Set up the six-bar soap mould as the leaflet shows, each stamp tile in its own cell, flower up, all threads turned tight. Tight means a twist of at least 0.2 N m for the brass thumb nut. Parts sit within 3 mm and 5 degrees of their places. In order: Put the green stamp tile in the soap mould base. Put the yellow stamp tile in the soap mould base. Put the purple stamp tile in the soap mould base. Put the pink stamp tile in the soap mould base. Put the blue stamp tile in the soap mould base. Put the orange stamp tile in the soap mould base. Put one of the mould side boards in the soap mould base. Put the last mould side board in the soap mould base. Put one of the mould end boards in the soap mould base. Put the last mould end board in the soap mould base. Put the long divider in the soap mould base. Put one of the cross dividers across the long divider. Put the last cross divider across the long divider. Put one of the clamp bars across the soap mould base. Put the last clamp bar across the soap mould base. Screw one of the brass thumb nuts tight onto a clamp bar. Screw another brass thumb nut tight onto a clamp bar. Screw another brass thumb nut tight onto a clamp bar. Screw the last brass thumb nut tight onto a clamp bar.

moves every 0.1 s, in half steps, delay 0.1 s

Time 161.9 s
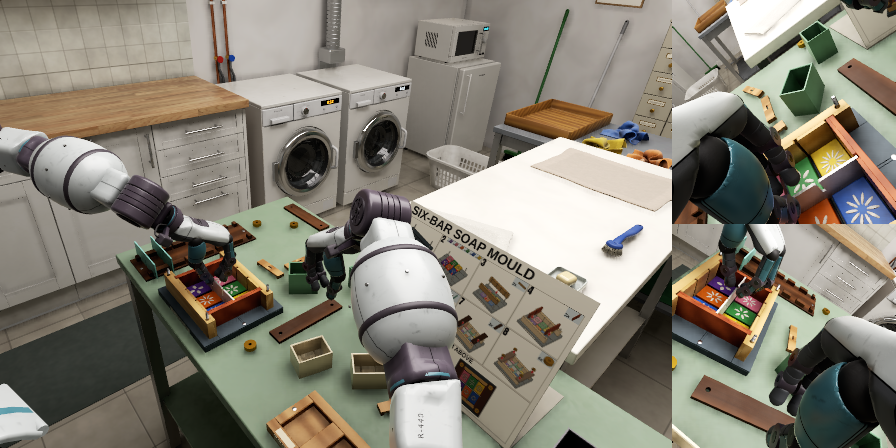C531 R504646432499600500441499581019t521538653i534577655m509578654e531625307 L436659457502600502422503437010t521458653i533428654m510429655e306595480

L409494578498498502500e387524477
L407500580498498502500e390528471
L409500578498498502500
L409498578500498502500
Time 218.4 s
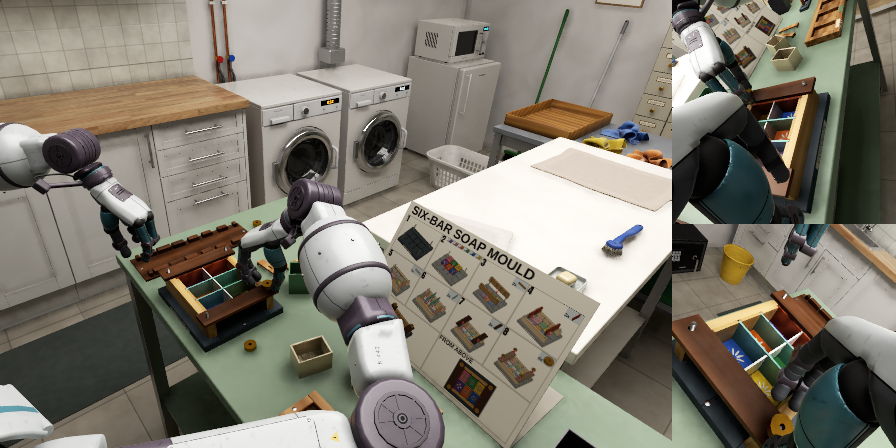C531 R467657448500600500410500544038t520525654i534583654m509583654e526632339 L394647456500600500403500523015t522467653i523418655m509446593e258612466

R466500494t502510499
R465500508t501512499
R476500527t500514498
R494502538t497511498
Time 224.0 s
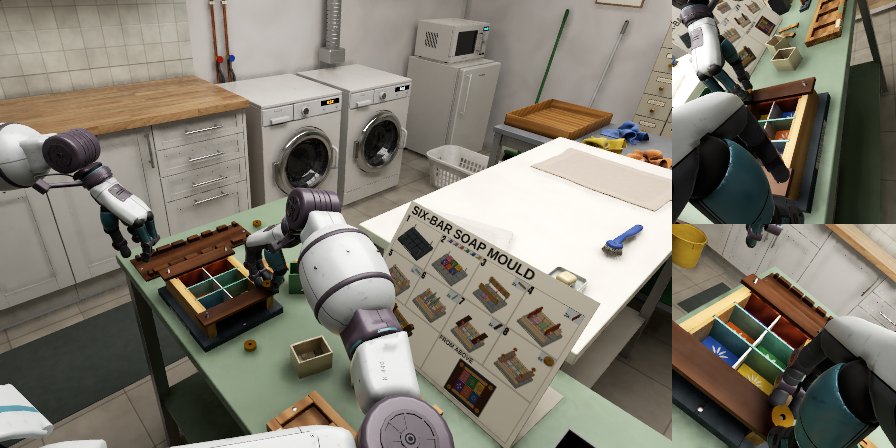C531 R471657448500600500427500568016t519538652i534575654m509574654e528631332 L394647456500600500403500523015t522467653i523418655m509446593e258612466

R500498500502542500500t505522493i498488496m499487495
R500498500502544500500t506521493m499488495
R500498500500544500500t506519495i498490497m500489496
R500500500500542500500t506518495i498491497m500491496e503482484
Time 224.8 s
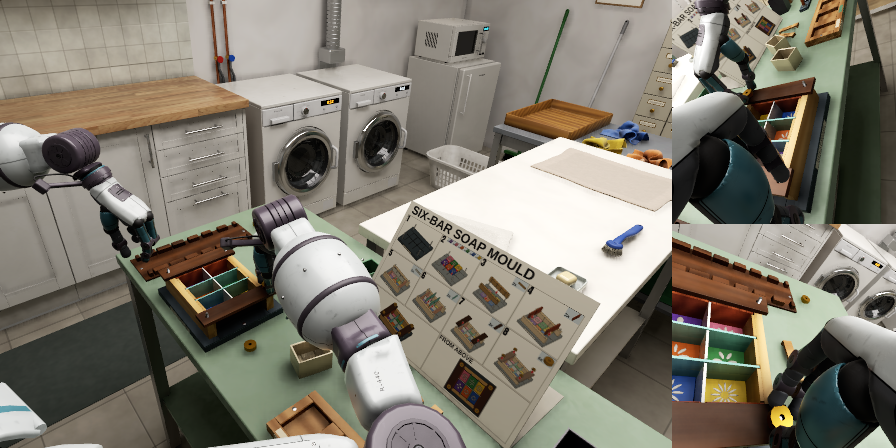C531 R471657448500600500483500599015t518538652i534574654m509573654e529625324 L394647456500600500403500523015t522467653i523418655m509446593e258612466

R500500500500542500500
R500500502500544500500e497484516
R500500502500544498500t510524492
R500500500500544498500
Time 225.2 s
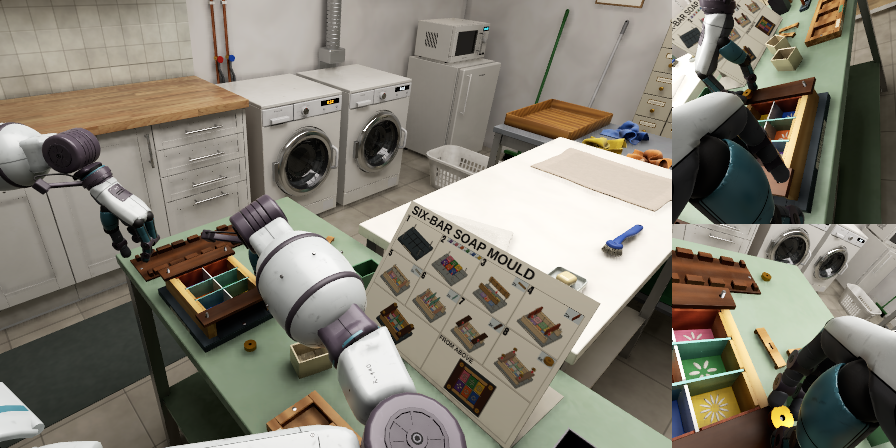C531 R471657448499600500519500598014t516538652i534573654m508572654e529622328 L394647456500600500403500523015t522467653i523418655m509446593e258612466

R500500500500538500500t512525492
R500500502500526500500
R500500502498518498500
R500500500498516498500t514525491
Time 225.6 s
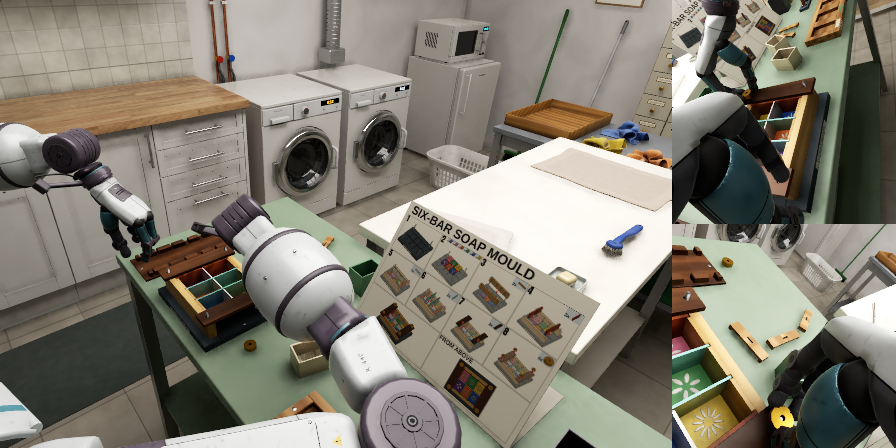C531 R471657448499600501538500592014t516538652i534573654m508573654e528621331 L394647456500600500403500523015t522467653i523418655m509446593e258612466

R500500500500496500500
hold
hold
R500500502500502500500
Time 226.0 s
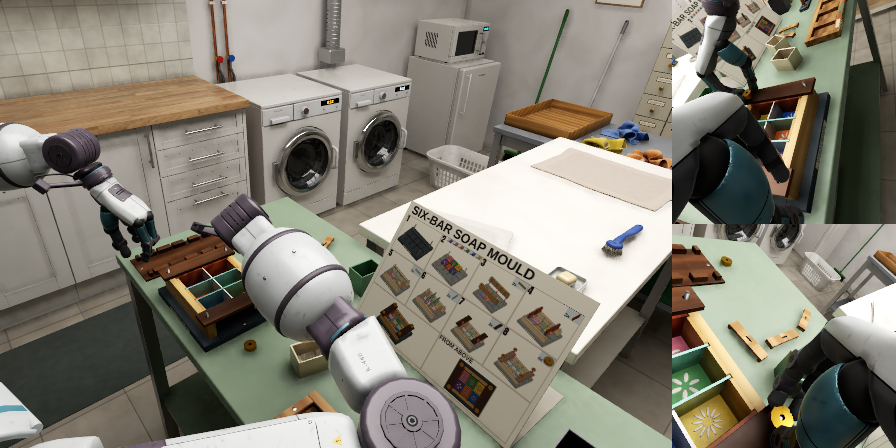C531 R471657448499600501537500593014t517538652i534574654m508572654e528622331 L394647456500600500403500523015t522467653i523418655m509446593e258612466

Rt514525492i496486495
Li500499500
Lt499506502i500491502m499499506
Lt499521503i500477502m498495526
Rt515526492 Lt500536501i504466501m497469552
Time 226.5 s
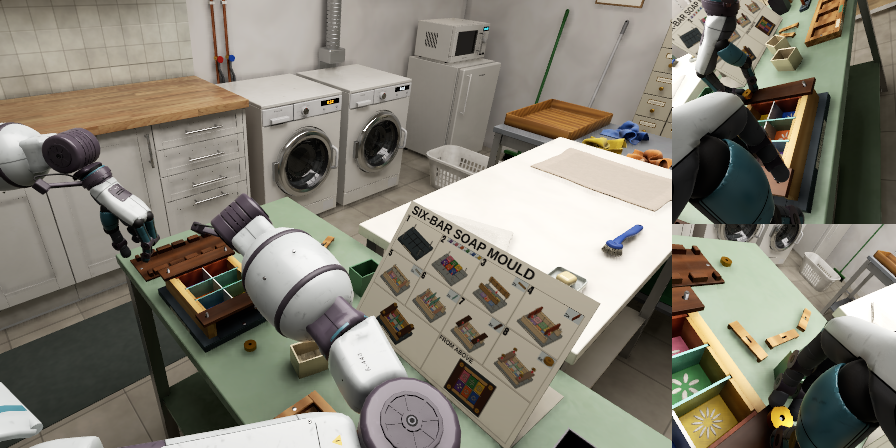C531 R471657448499600501537500593015t517537652i533574654m508572654e528622331 L394647456500600500403500523021t521470654i523412656m508446597e258612466

Lt501538498i508466498m500431553
Lt501528496i507478497m502430533
Li507487497m502461509
Rt515527491m500490495 Lm502483499
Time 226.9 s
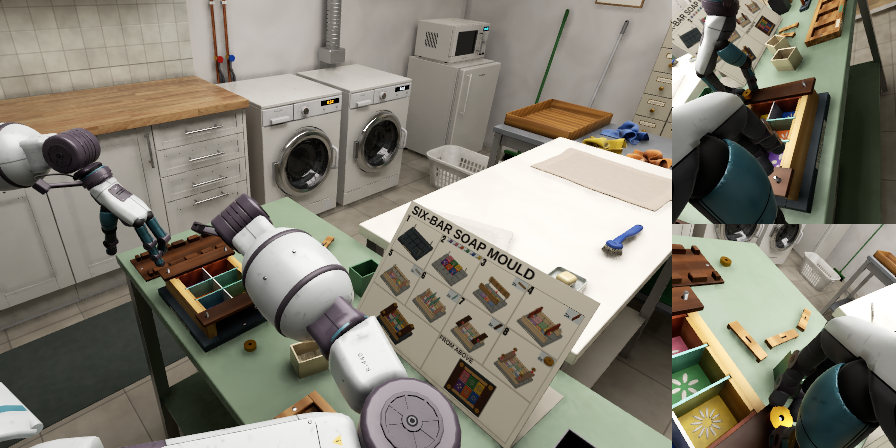C531 R471657448499600501537500593015t518537652i533574654m508571654e528622331 L394647456500600500403500523113t522511653i530375655m508379655e258612466

Lm501494500
hold
Lm500498500
Rt511519495i498489496m499494497 L502500500t500494501i500502501m500503500
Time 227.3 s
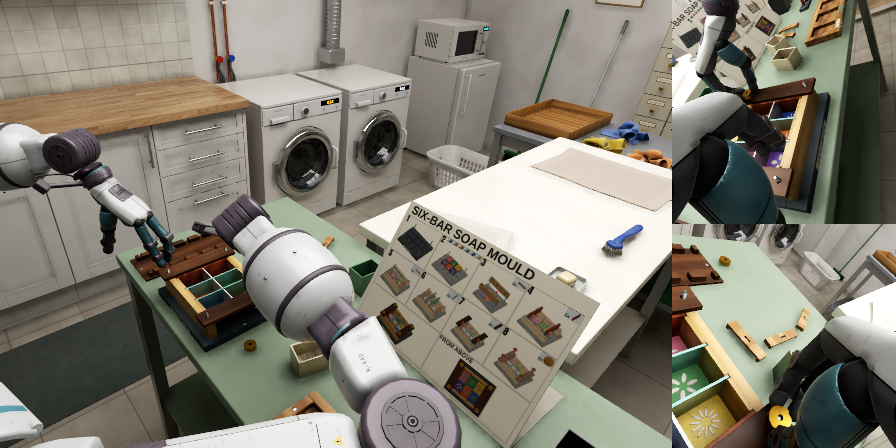C531 R472657448499600501538500593015t519537652i533575655m509571653e528622331 L394647456500600500403500523119t522513652i534370654m509370655e258612466

Rt503506499i500497499m500498499 L510502495500494500500t500491501i500506501m500506500
R496498502t500499500i500501500m500501500 L519502489500490500500t500488501i500509501m500509500
L521502485500490500500t500489500i500510500m500511500
Rt501500500i500501500m500501500 L525502486500488500500t499489500i500510500m500511500
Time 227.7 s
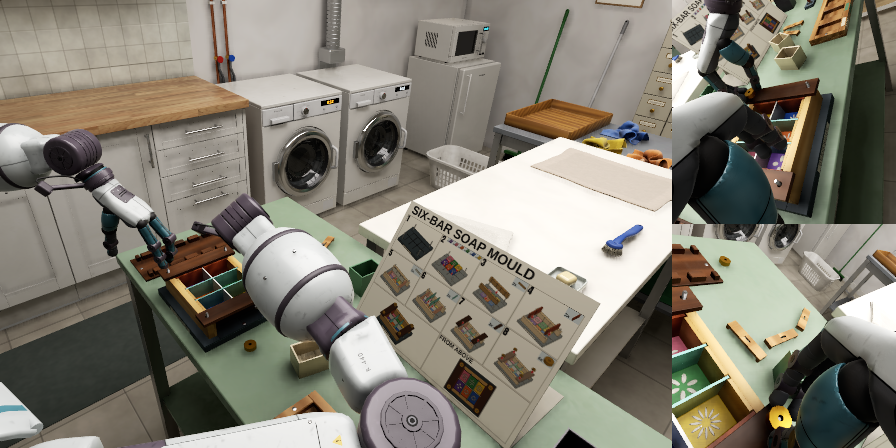C531 R471657448499600501538500593018t518535653i533575655m509572654e528622331 L396647454500600500402500519108t522505653i534377655m509376655e260611467

Rt501500500i500501500 L535504480500482500500t499489500i500510500m500511500
R498494500t501498500i500504500m500503500 L546506473500478500500t500489500i500510500m500511500
R500480498t503495500i500507500m500509500 L550506469500478498500t500489500i500510500m500511500e547474519
R512466493t503495500m500511500 L552504469502476498500t500489500i500510500m500511500
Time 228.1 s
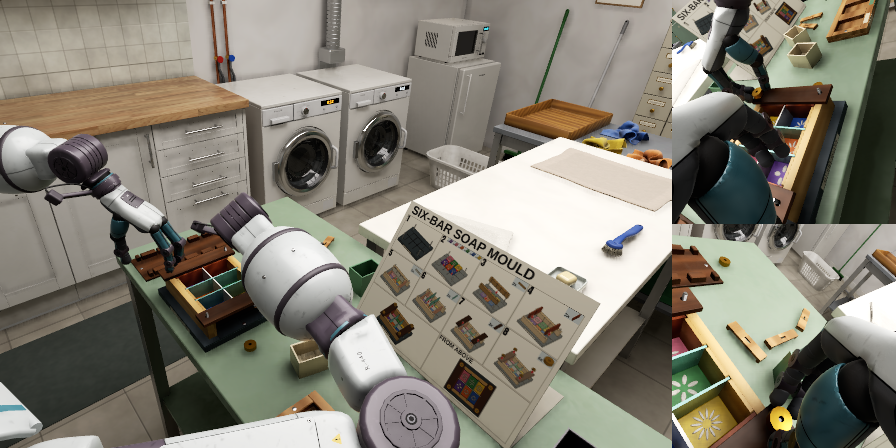C531 R471656448499600501538500593023t518533653i533578655m509575654e528621331 L405648449499600500400499505077t521489653i533391655m509392655e270607472

R542462475t502498500m500508500 L552504467502474498500t500490500i500511500m500511500
R573468459t501502500m500503500e513494425 L556506466500474498500t500491500i500511500m500511500
R596480446e512498403 L558506466500474500500t500492500i500511500m500511500
R606490443e509504394 L558506466502474500500t500492500i500511500m500511500
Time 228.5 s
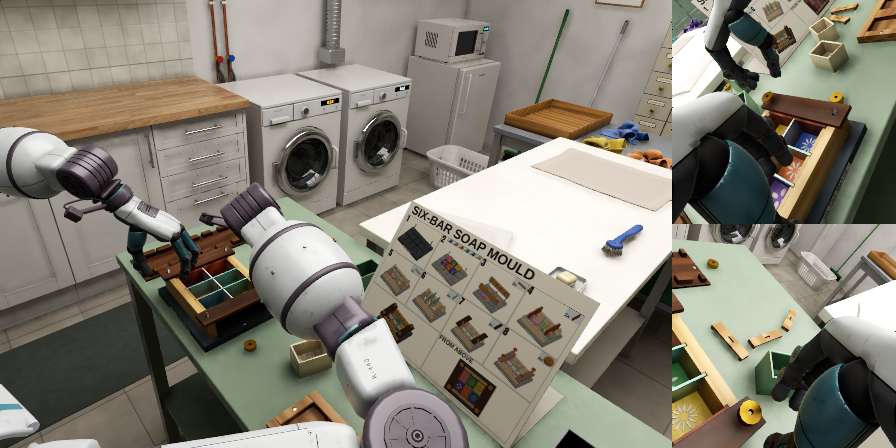C531 R479649444500600501538499593033t521530653i533583655m509584654e529619323 L415649443500600500401500487055t521479653i533403655m509404655e280603475

R608494441e502508400 L556506466502474498500t500491500i500506500m500505500
R604496441e498508406 L556506466500472498500t500498500i500506500m500505500
R598496444498500500500e495504418 L556506468500472500500t500497500i500504500m500504500
R587496454 L558506468502474500500t500500499i500502500m500501500
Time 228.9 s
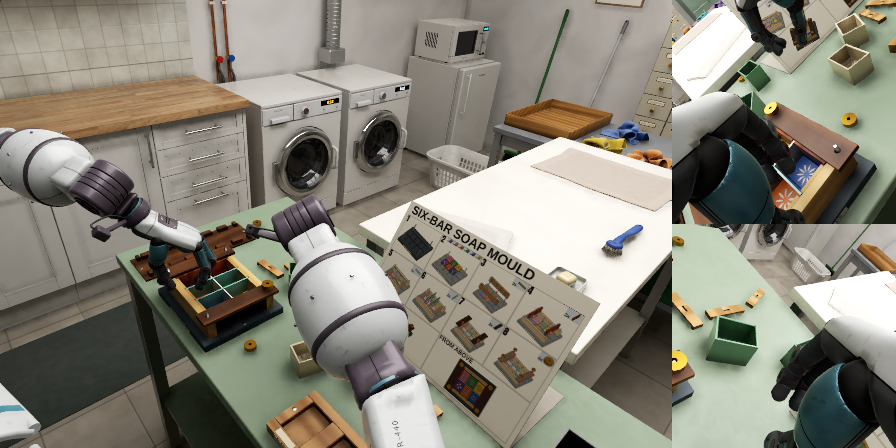C531 R502647430499600501538500593031t521532653i533583655m509584654e530620301 L428651436500600500406500467036t521470653i533413655m509413655e299596479

R564498466 L558506468502474500500t500494499i500503499m500502499e600464500
R542498477 L556506468500474500500t500498500i500501500m500501500
R521498489 L554506467500474500500t500498500i500503500m500502500
L554508467502474498500t501495499i500504499m500504499
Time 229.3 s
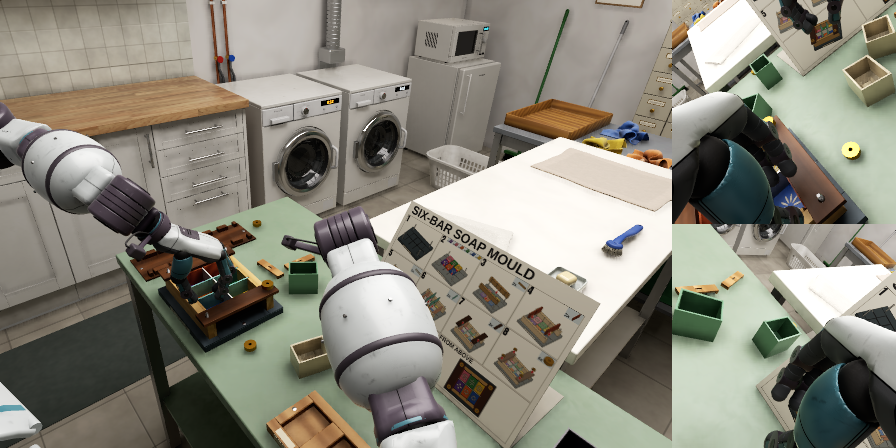C531 R517646422499600500538500593031t521532653i533583655m509584654e529621289 L441652429499600500414499449030t521467653i533417654m509416654e321589480

L552508469502474498500t500499500i500501500m500501500e597476482
L550510471502476500500t500501500i500498500m500499500e592474478
L550508469502478500500
L546510473500480500500
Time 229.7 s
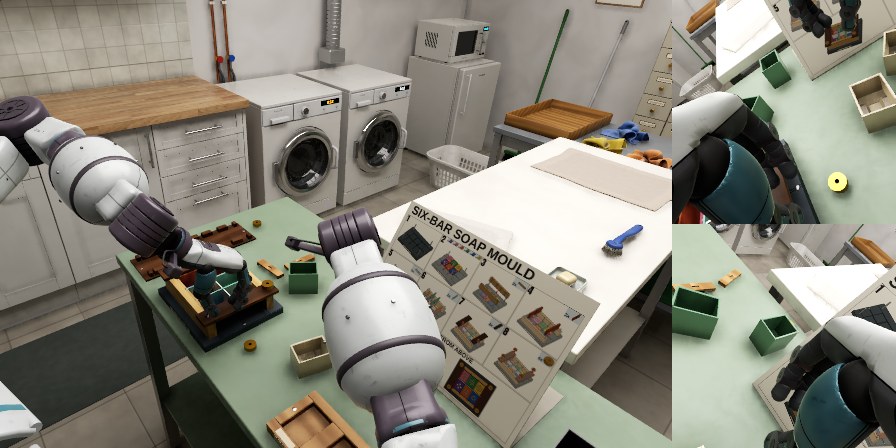C531 R518647422499600500538500593031t521532653i533583655m509584654e529621289 L452654422500600500426500433027t522465653i533419654m509418654e342585476

L529514482500486500500
L514518493502492500500
R498498500 L508520497500496498500
L506518494500496500500
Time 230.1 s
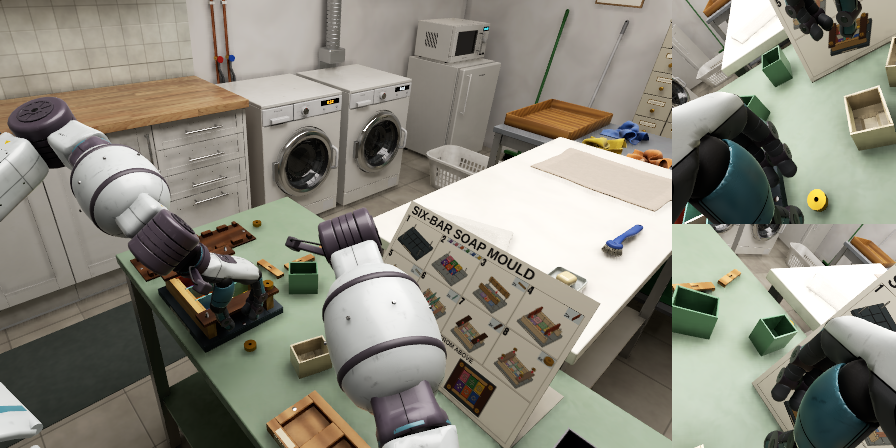C531 R518647422499600500538500593031t521532653i533583655m509584654e529621289 L459657418499600501434500425030t521467653i533417655m509417654e355584473

L504510496t500500501
hold
hold
hold
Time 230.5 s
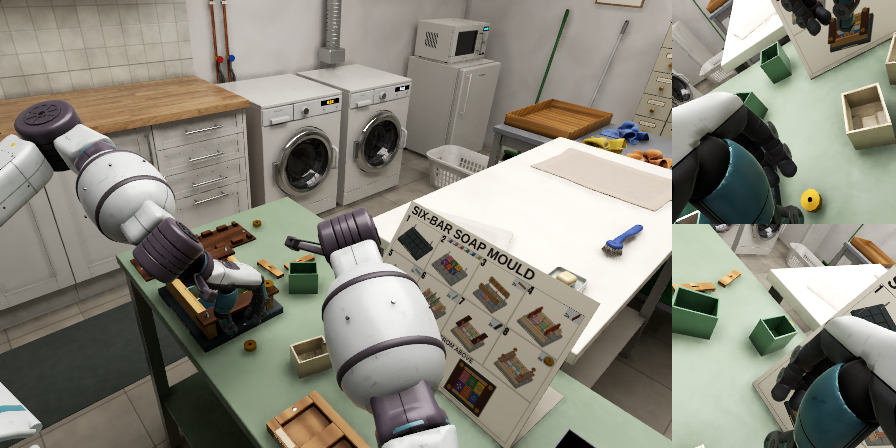C531 R518646422499600500538500593031t521532653i533583655m509584654e529621289 L460659417499600501435500424030t521467653i533417655m509417654e358585473

hold
hold
R500502498
hold
hold
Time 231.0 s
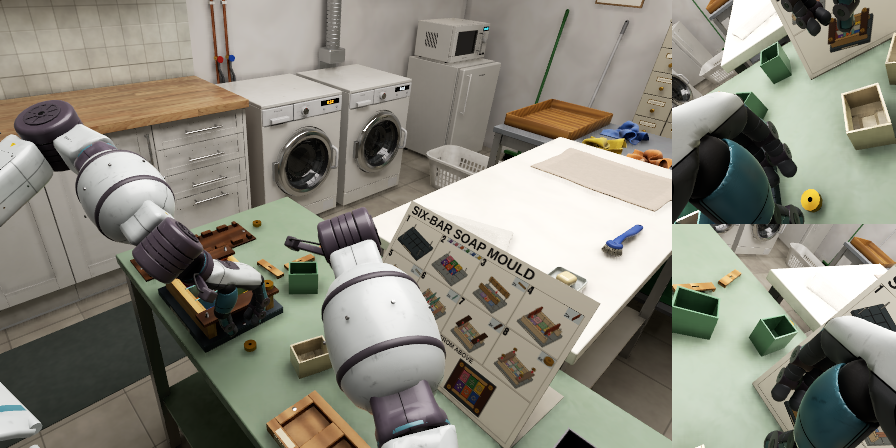C531 R518647422499600500538500593031t521532653i533583655m509584654e529621288 L460659417499600501435500424030t521467654i533417655m509417654e358585473

L500504500
L506520502e504506502
L510538507e510516503
L513554509e518528503
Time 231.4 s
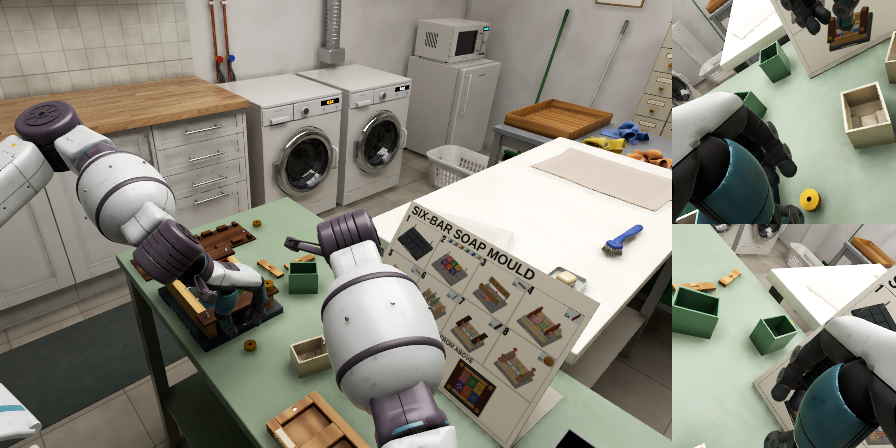C531 R518646421499600500538500593031t521532653i533583655m509584654e529622288 L461662418499600501435500424030t521467654i533417655m509417654e359587473

L514562507t500497500i500502500m500501500e518532505
L508554503t500494500i500505500m500504500
L502538502500500498500
L500520502t500494500i500505500m500505500
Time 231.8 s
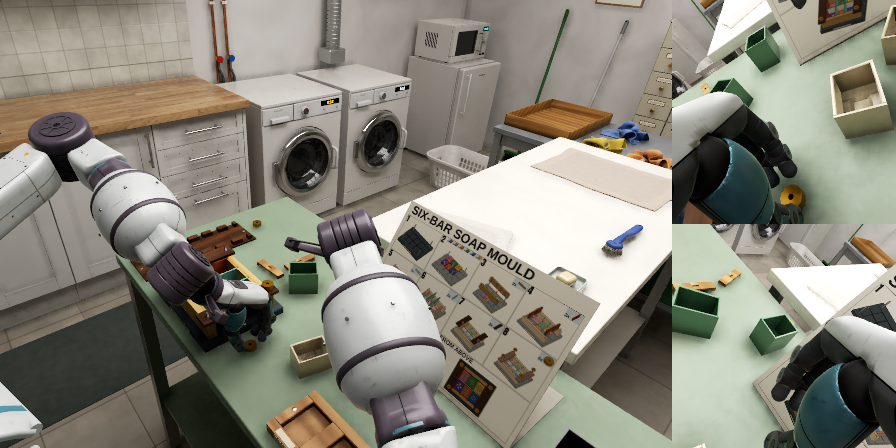C531 R518647422499600500538500593031t521532653i533583655m509584654e529622288 L463674419499600500435500424024t521463654i533420655m509419654e362594474

L498508500t500500499i500505500m500505500
Li500500499m500501500
Lt500495498i500502499m500501499
Lt501489498i499503499m500502499
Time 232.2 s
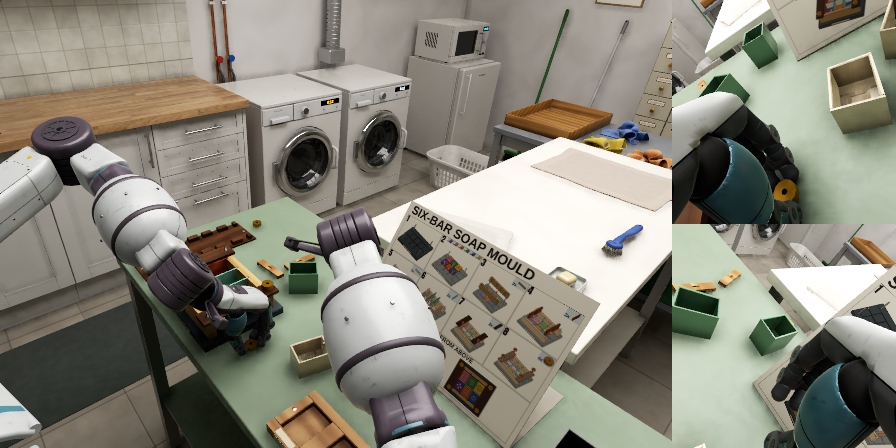C531 R518646421499600500538500593031t521532653i533583655m509584654e529622288 L463675419500600500435500424020t521463653i534423655m509422655e362594474

Lt501486497i499505499m500504498
hold
Li499506498
L500498502t501489497
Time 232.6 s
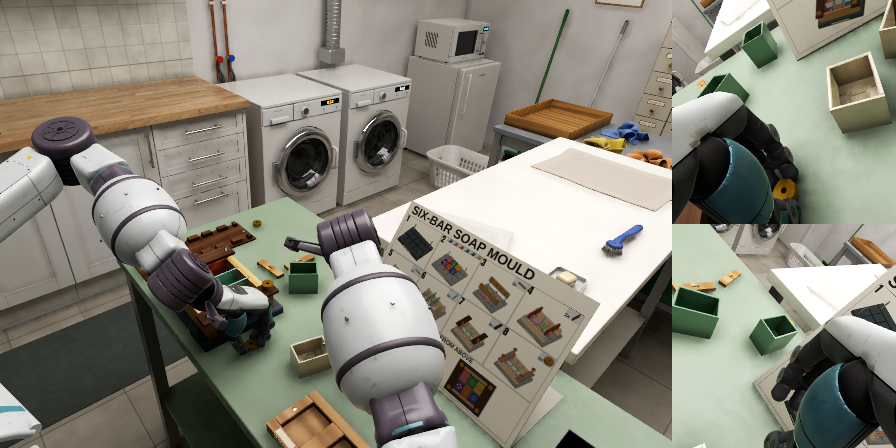C531 R518646421499600500538500593031t521532653i533583655m509584654e529622288 L463675419500600500435500424018t521460653i534422655m509422654e362594474

L500480502
L500458500
L494434500500498500500e485456491
L486420501500494500500e477446490
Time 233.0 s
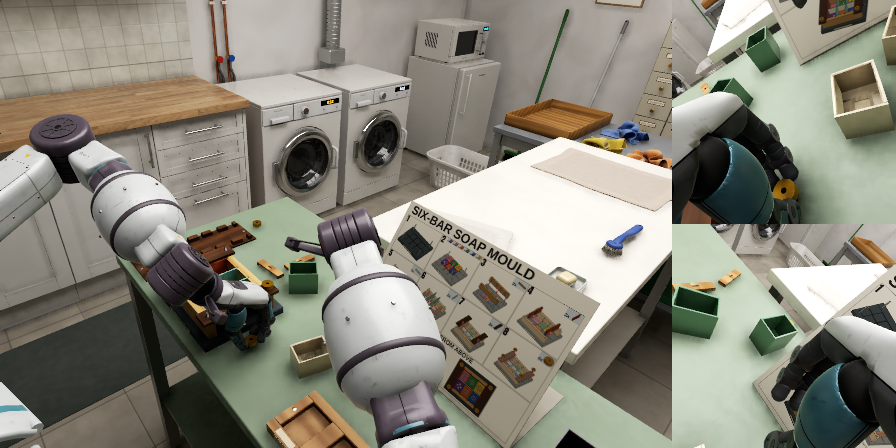C531 R518647422499600500538500593031t521532653i533583655m509584654e529622288 L463669419500600500435500424018t521460653i534422654m509422654e360589473

L464414506500488500500e460446493
R500500500 L441422510500482500500
L419442515500474502500
L411466516500470502500e444470500
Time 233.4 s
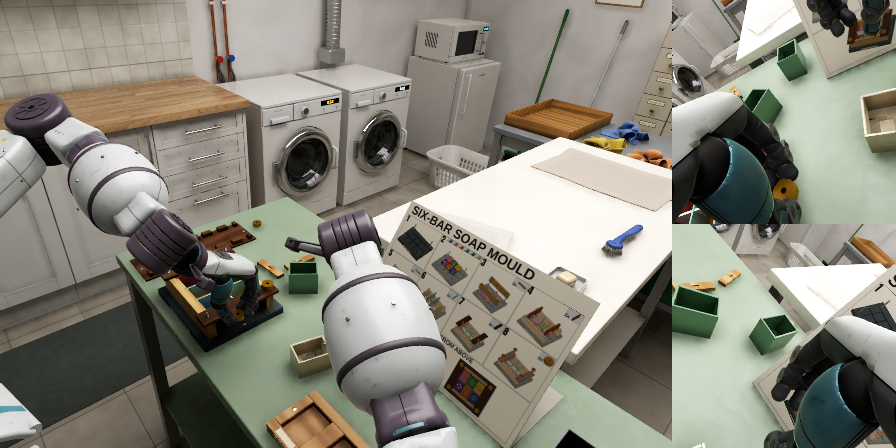C531 R518647421499600500538500593031t521532653i533583655m509584654e529621288 L453652421501600500444501417018t521460653i534422654m509422654e349580473

L433496512500476502500e462486504
L463518508500486502500e486504505
L488520503e500504502
R502502500
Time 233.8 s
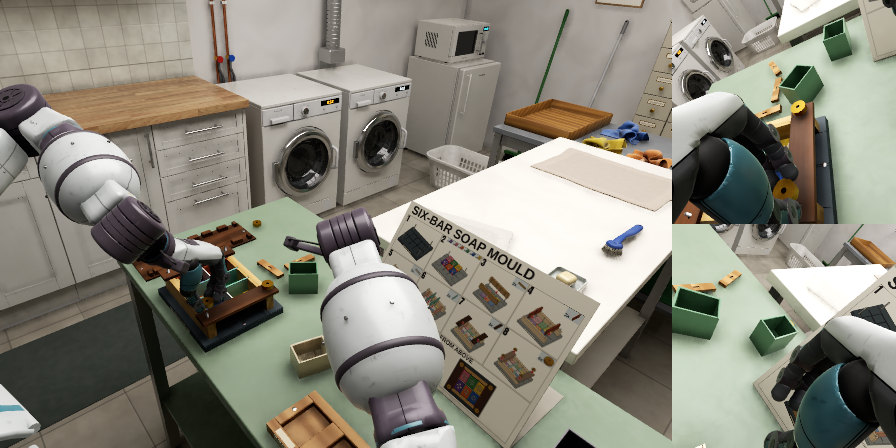C531 R518646421499600500538500593031t521532653i533583655m509584654e529621288 L441651423501600500457500410018t521460653i534422654m509422654e344579474

hold
L498500500
hold
hold
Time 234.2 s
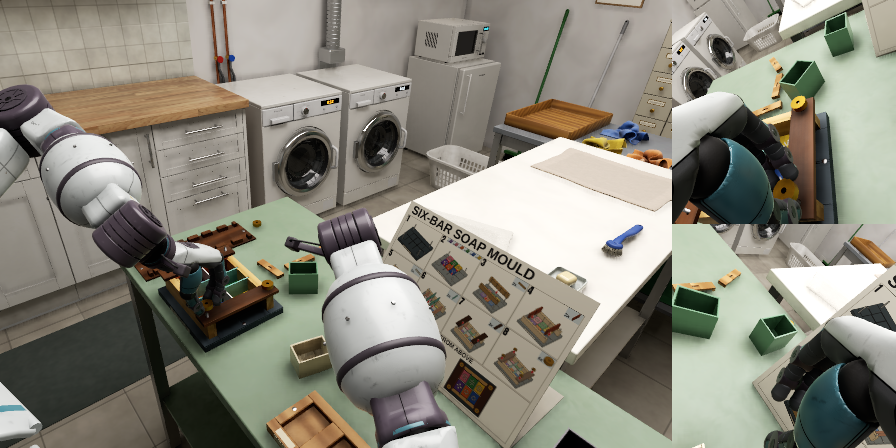C531 R518646421499600500538500593031t521532653i533583655m509584654e529621288 L441652423500600500457500410018t521460653i534422654m509422654e344579474

L500512500
L498522498
L498522498
L498516498
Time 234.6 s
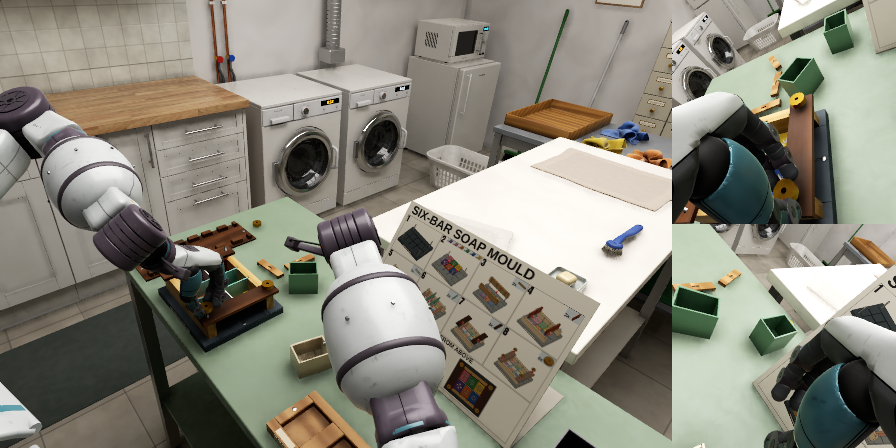C531 R518646421499600500538500593031t521532653i533583655m509584654e529621288 L440655423500600500457500410018t521460653i534422654m509422654e345581474

L500510500
hold
hold
L500502500
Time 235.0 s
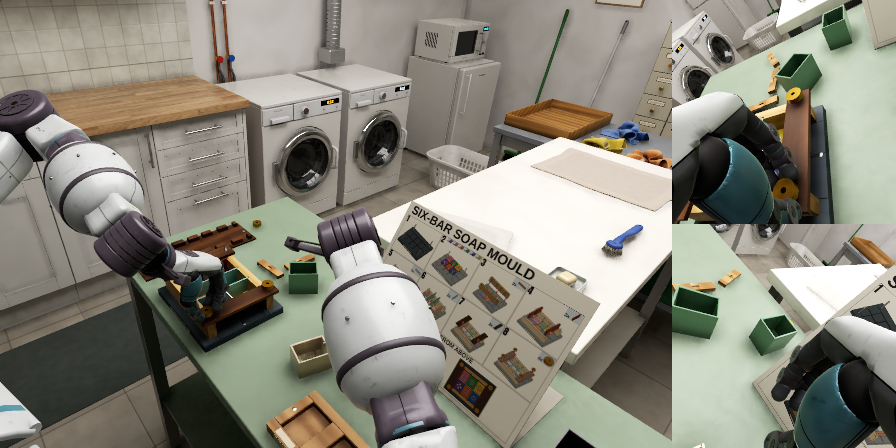C531 R518646421499600500538500593031t521532653i533583655m509584654e529621288 L441656423500600500457500410018t521460653i534422654m509422654e345581475

Lt501492498i499504499
L502502504t500497500i500502500m500501500
L503500508t500501500i500499500m500499500
L505500512
L505502514t500499499i500498500m500498500
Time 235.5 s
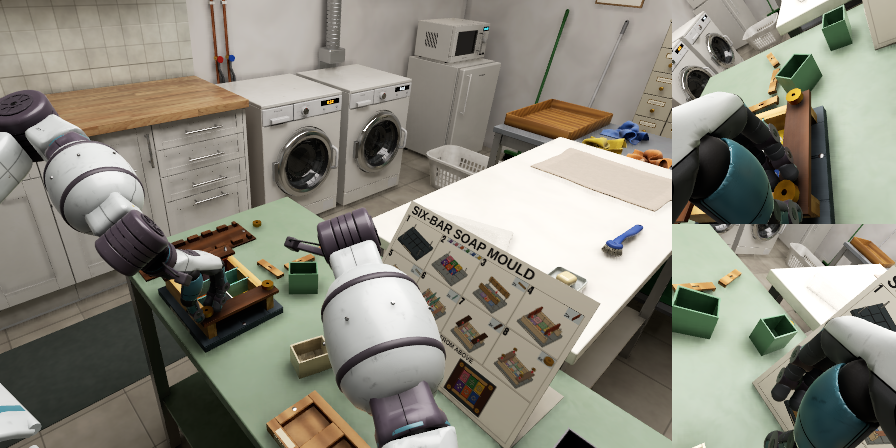C531 R518646421499600500538500593031t521532653i533583655m509584654e529621288 L441656423500600500457500410021t521463654i534422654m509422654e345581475

L505502518t500498499i500498500m500498500
L503502522t500497499i500496500m500496500
L494502528i500497500m500497500
L488504531t500490498m500499500e468500506
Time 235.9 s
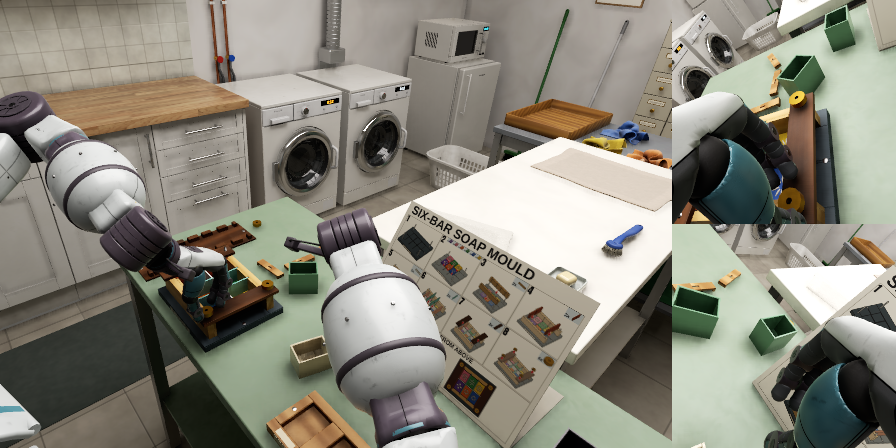C531 R518646421499600500538500593031t521532653i533583655m509584654e529621288 L441656427499600500457500410036t521474654i534418654m509418654e342583476

L494504536t500487497
L510500535t502485497
L527500522t504487497
L536500504t505491498
